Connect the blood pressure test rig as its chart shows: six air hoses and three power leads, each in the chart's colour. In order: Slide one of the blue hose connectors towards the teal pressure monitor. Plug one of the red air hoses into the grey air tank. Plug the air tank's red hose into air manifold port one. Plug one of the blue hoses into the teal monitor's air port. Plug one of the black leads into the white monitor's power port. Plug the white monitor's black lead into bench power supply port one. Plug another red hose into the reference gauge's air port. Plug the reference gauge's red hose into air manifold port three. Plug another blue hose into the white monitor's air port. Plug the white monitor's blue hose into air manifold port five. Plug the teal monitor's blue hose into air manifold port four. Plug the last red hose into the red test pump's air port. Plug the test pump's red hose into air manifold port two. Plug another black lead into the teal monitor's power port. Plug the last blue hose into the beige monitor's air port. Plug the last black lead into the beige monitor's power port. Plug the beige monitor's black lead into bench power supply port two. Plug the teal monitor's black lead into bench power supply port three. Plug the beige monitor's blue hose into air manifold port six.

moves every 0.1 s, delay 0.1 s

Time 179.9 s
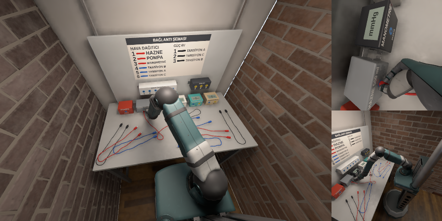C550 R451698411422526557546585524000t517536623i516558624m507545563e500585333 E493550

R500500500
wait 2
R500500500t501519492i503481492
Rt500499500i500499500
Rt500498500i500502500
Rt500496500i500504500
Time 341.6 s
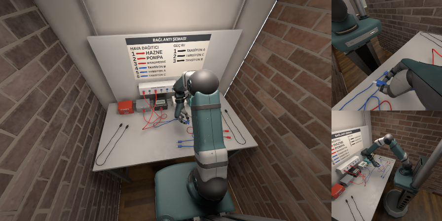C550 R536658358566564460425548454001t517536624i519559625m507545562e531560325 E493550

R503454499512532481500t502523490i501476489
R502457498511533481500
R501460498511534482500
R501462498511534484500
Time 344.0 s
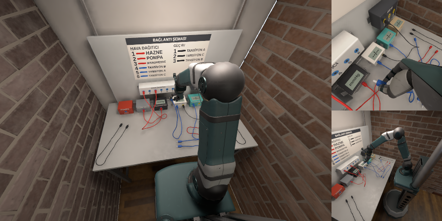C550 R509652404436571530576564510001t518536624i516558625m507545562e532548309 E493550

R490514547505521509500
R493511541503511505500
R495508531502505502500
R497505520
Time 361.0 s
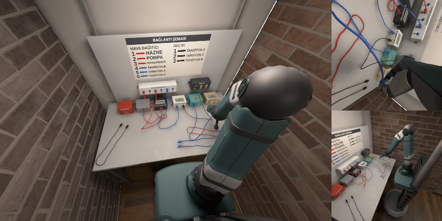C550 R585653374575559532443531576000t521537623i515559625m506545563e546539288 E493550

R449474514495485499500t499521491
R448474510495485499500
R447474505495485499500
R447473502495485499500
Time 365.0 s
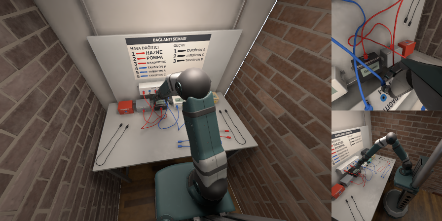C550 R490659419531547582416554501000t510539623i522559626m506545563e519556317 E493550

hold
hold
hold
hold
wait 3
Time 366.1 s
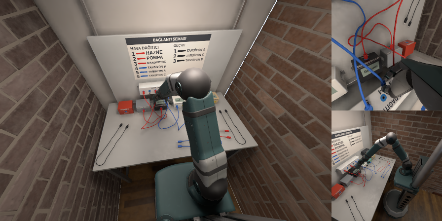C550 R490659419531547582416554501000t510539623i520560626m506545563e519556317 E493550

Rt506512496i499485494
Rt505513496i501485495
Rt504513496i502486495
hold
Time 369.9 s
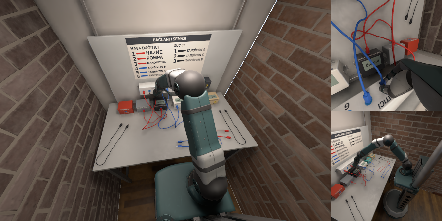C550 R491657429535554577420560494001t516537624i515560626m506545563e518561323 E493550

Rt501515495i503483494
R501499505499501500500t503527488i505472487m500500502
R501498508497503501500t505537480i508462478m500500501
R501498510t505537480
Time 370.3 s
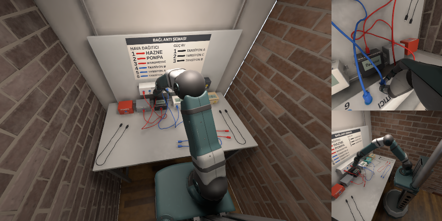C550 R491657430535555575420560494000t516537624i517560626m506544564e518562324 E493550

R502499511500501500500
R502498511m500501499
R502498512
R503498510
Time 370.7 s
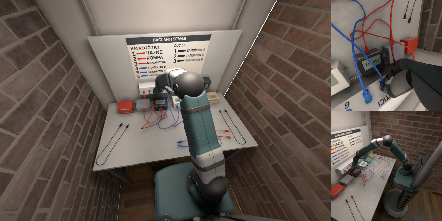C550 R491656431536557574420560494000t516538623i517560626m506545563e518563325 E493550

R502498511
R503499511
R503499510
R501500508
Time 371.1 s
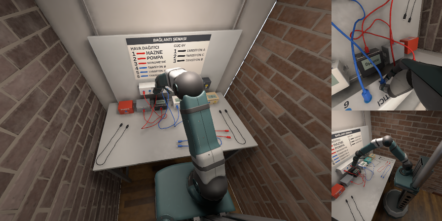C550 R491656432536557574420560494000t516539623i517560626m506545563e518563326 E493550

R500501504
R500501502
R500501501
R499501501
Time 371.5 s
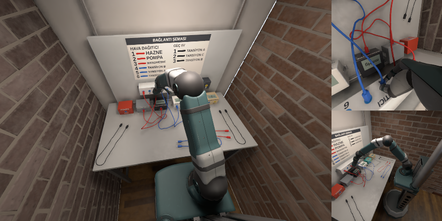C550 R490657431536556574420559494000t515538623i516560626m506545563e518563325 E493550

R499501501
R499501501500500500500
hold
Rt504529486i505470485
Rt501510497i501489497
Rt500499500i500501500
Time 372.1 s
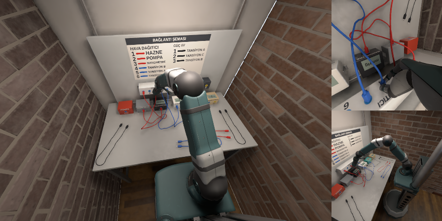C550 R490657431536556574420559494000t515538624i516560626m506545563e518563325 E493550

Rt500497500i500503500
Rt500496500i500505500
R500500501t500482499i500517499m500498504
Rt500471499i499526498m500499504
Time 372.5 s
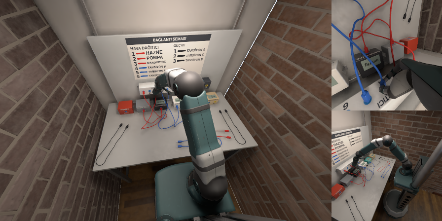C550 R490657431536556574420559494006t515533624i516564626m506545563e518563324 E493550

R501500500t500478500i499526498m500500506
Rt500490500i499523498m500500506
R497501500i499517498m500500506
Rm500499505
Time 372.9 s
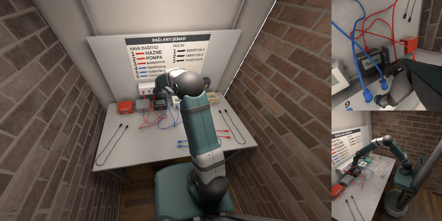C550 R490656431536556574420559494039t515510624i516584625m506544570e517563324 E493550

hold
R497500498i498511498
R495496490i498510499
R494492479500499500500i498509499
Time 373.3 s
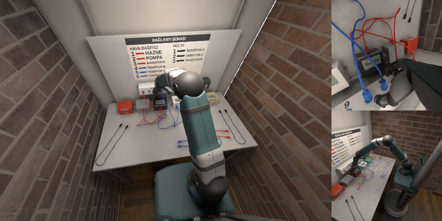C550 R489656430536557574420559494039t515510624i516586625m506543574e517562323 E493550

R495489462500498500500i498507499
R500489449500497500500i499504499
R511494446500499501500i499500500
R523500449500503502500i500497501
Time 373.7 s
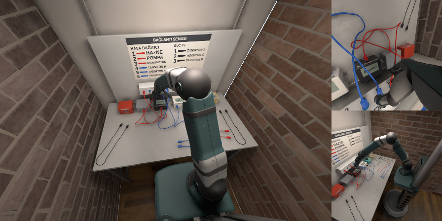C550 R489652414533556576420559491042t515511624i514592624m506543574e521551311 E493550

R537505461500509504500i501492501
R549507474500514505500i501492501
R557509486500517505500i501494501
R560509494501519506500
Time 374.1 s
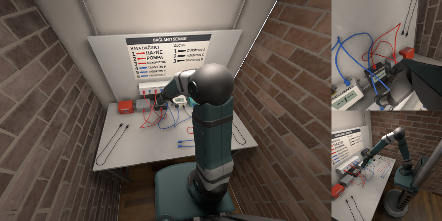C550 R506655399540558571416554504038t515511624i515585625m506543574e528545302 E493550

R561507498502520506500
R561506499502521506500i500499500
R562505499502521507500
R563504499503522507500
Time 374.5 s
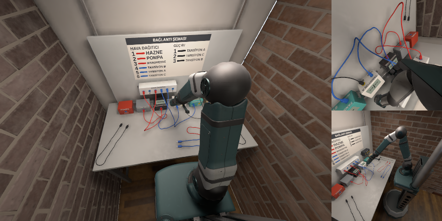C550 R531658397554561558416545530037t515511624i515583626m506543574e535544302 E493550

R564503498503522507500
R564503496503521506500
R563502494504521506500
R563502491505522506500
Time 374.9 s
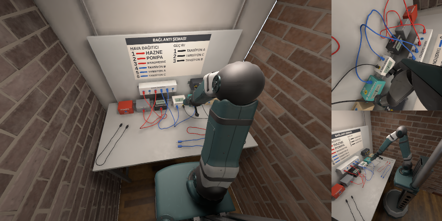C550 R557659395563565543426535557037t515511624i515583626m506543574e542545303 E493550

R563503488505521506500
R562504485505521506500
R561505482505521506500
R559506478505521505500
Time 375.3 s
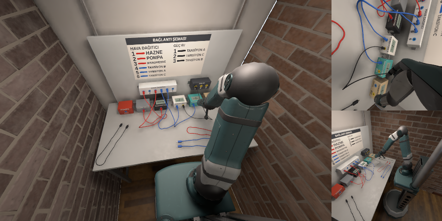C550 R582661389568568527445523580037t515511624i515583626m506543574e550546303 E493550

R557507474506520505500
R556509470506520505500
R554512467506520504500
R551516466506520504500
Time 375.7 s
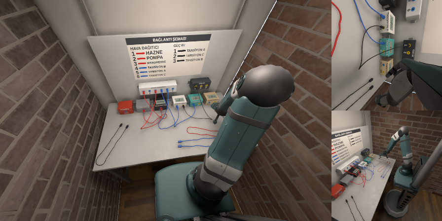C550 R605665378568572512470512595037t515511624i515583626m506543574e559547302 E493550

R547524467506519504500
R542531470506517503500
R531537479505512502500
R519539489503507501500
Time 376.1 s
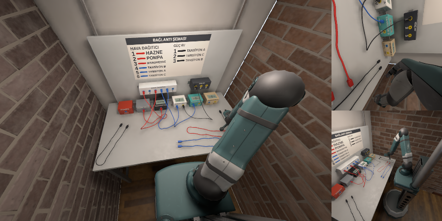C550 R623676365565576502495502600037t515511624i515583626m506543574e571554307 E493550

R508533497
R502523500
R500511501
hold
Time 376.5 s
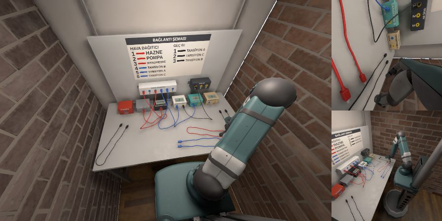C550 R626688363565576500499501600037t515511624i515583626m506543574e577562313 E493550

hold
hold
R497507500t500505501i500495500
R494515500500499500500
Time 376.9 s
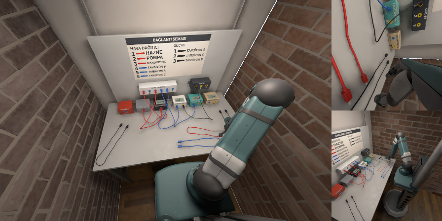C550 R626689364565576501498500600036t515511624i515582626m506543574e578563314 E493550

R492523500t500505500i500495500
R491528499501498499500t500504500i500495500
R493526499t500504500i500494500
R496521500t500504500i500494500
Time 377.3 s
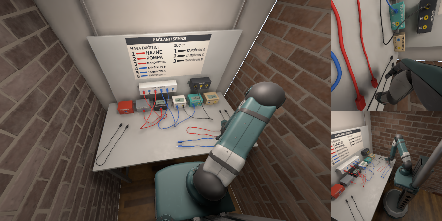C550 R622700363565576503496500600027t515517625i515575626m506543574e581571320 E493550

R498515501t500504500i500494500
R499510501t500504500i500494500
R499505500t500504500i500494500
Rt500505500i500494500
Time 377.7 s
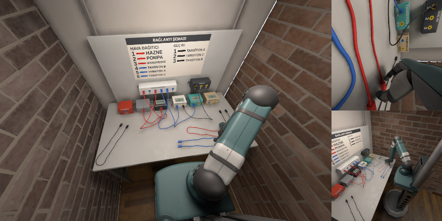C550 R622705363565576503496500600019t515521625i515568626m506543574e583575322 E493550

Rt500505500i500494500
Rt500505500i500493500
Rt500505500i500493500
Rt500506500i501493500
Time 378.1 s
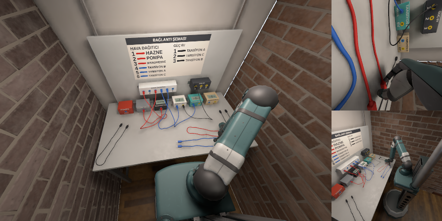C550 R622705363565576503496500600010t515527625i515560626m506543574e583575322 E493550

Rt500506500i501493500
Rt500506500i501493500
Rt500502500i500496499
Rt501508497i502490496m500500499
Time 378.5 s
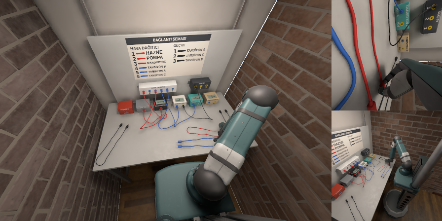C550 R622705363565576503496500600004t515530625i516556627m506543574e583575322 E493550

Rt502514495i503487494m500500497
Rt501511496i501494497
Rm500500497
R500501500t502511497i501491496m500500497
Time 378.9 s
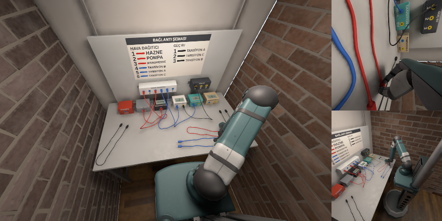C550 R622705363565576503496500600003t515531624i516555626m506543571e583575322 E493550

Rt501508498i501491497m500500497
Rt502508498m500500497
Rm500500497
R501501501m500500497
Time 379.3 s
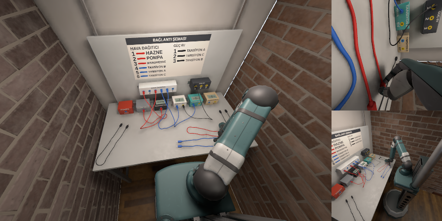C550 R622705363565576503496500600003t515531624i516555626m506544567e583575322 E493550

hold
Rt501509498m500500497
Rt501511497i502489496
Rt501513497i502488496m500501498
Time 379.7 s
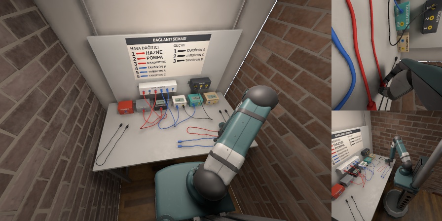C550 R622705364565576503496500600003t515531624i516555626m506544564e583575322 E493550

R500497501t502518494i503483493
R498491502t503521493i504480491m500501499
R494483506499498500500t503518494i504482492
R489477510499496500500t502512497i502488496
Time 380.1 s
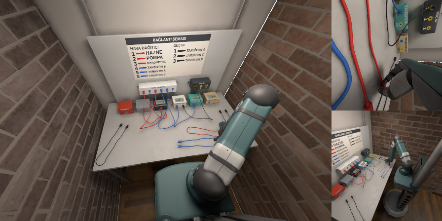C550 R621701365565576504495500600003t515532624i519554626m506545563e581572321 E493550

R482471515499494500500t502510497i499491496
R475467520499492500500t504509498i493490496
R468466522499491500500t505509498i499490496
R463466522499490500500
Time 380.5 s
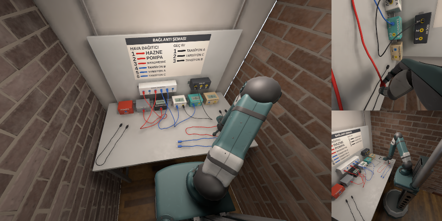C550 R611688373565576509484502599004t516531624i516555626m506545563e570561317 E493550

R459466521499489500500t503513497i502488496
R456466520499488500500t502515496i502486495
R454468517499488500500t501517495i502484494
R452469514499488500500t501518494i503481492
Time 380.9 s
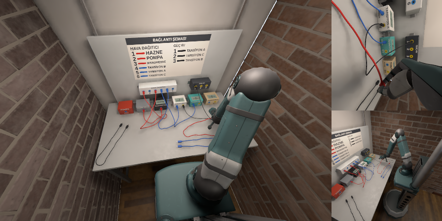C550 R593673381563575519468503595003t517532624i516555626m506545563e557551310 E493550

R451470511499488500500t502520493i504479491
R449471508499488500500t502521492i504479490
R448471506499487499500
R448471503499487499500
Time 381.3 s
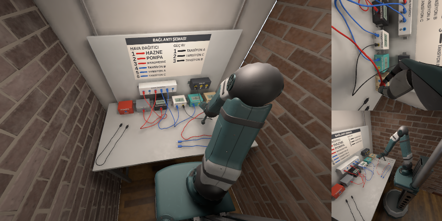C550 R572660385560575529451505587003t516532624i517555626m506545563e546543299 E493550

R447473499499487500500
R447474495499487500500
R447474492499487500500
R447474489499487500500
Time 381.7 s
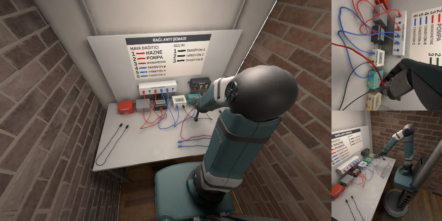C550 R551649383554575539436507576003t516532624i517555626m506545563e540538285 E493550

R447475485499486499500
R448476481499486499500
R449477479498486499500
R450478476498486499500
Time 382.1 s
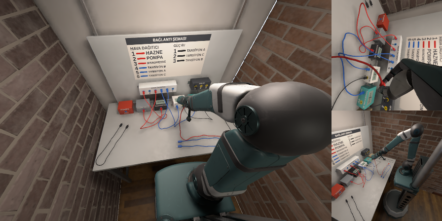C550 R529638376547574548422510561003t516532624i517555626m506545563e538536270 E493550

R450479477499485499500
R448480481499484499500
R445483487499484499500
R443485493499485499500
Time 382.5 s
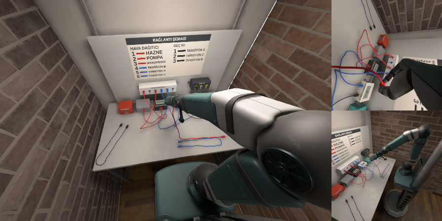C550 R508630369537574557410512542003t516532624i517555626m506545563e540537260 E493550

R441486496499485499500
R441487494499485499500
R441487491499485499500
R441487487499485499500
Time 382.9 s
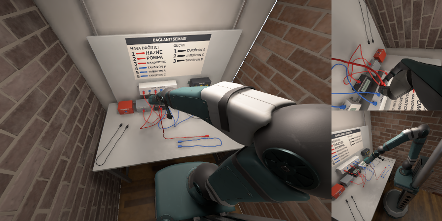C550 R485624367525574563403515521003t516532624i517555626m506545563e540536264 E493550

R442488484500485499500
R443488481500486500500
R444488477500486499500
R446488474500486499500
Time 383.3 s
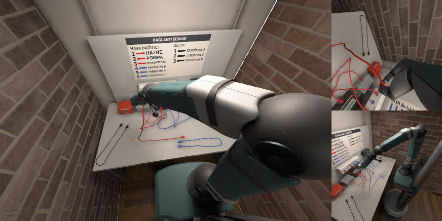C550 R461618360513574566401517501003t516532624i517555626m506545563e537536268 E493550

R447488471500486499500
R448488469500486499500
R450488466500486499500
R452488463500486499500
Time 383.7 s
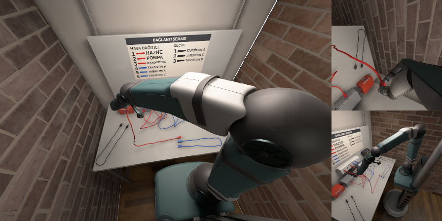C550 R440613348501573568404520481003t516532624i517555626m506545563e533537270 E493550

R454489461500487499500
R456490459500487499500
R457495466500488499500
R457505478501491499500
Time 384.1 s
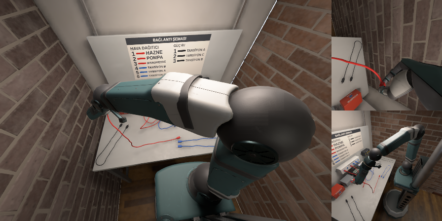C550 R422609333490573568410522463003t516532624i517555626m506545563e527537272 E493550

R460519498501495499500
R467531518501499498500
R475538532500502498500
R481541536501503499500
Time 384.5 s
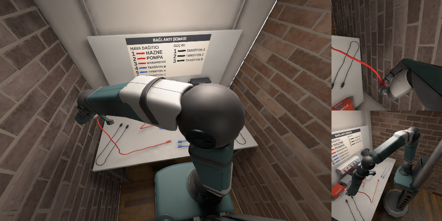C550 R408620339491573568412525461003t516532624i517555626m506545563e511542280 E493550

R485543537501503499500
R488545537501504499500
R490547536501504499500
R493547536501503499500
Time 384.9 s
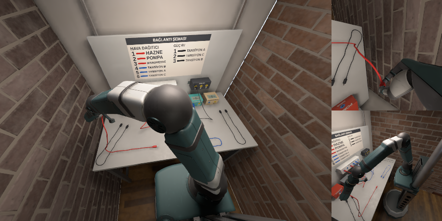C550 R402639354495573568410527465003t516532624i517555626m506545563e497551290 E493550

R497548535501503499500
R499549534501503499500
R502550533501504499500
R504550532501504499500t504520493
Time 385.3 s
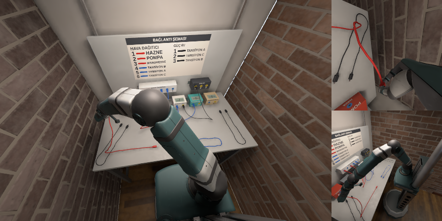C550 R402660368500572569409529470003t516532624i517555626m506545563e487563301 E493550

R507550531501504499500
R510550530501504499500
R512550530501504499500
R514549530500504499500
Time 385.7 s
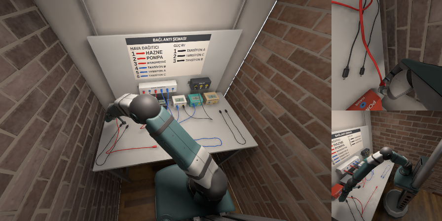C550 R405681380505572569408531475003t517532624i517555626m506545563e482577311 E493550

R514544529500505500500
R511534527501504500500
R508523523501503500500
R504513518
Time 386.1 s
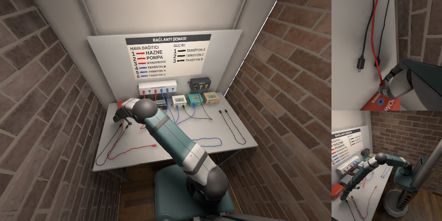C550 R410695392510572569407532480003t517532624i517555626m506545563e480589319 E493550

R502506511500502500500t502518494i502482493
R501502505t502511497i501488496
Rt502509498i502490497
hold
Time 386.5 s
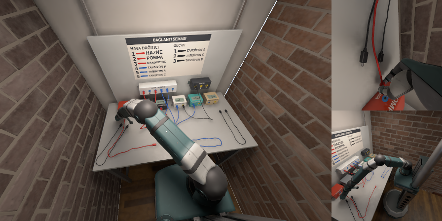C550 R410697395511572569407532481004t517532624i516556626m506545563e480592320 E493550

Rt501510497
Ri501490496
hold
R500499499
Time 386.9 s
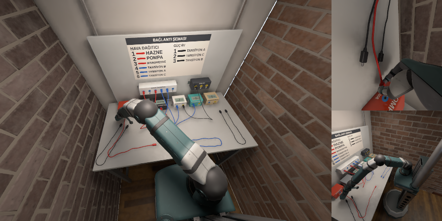C550 R410697395511572569407532481004t517531624i516555626m506545563e480592320 E493550

hold
hold
hold
R499500503
R498500505
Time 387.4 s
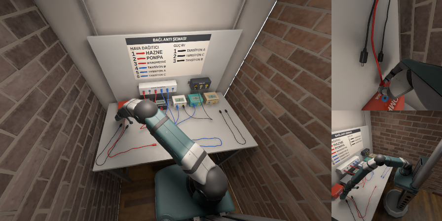C550 R410697395511572569407532481004t517532624i516556626m506545563e480592321 E493550

R498500507t500510497
R498500508
R499500507500501500500
R499499507
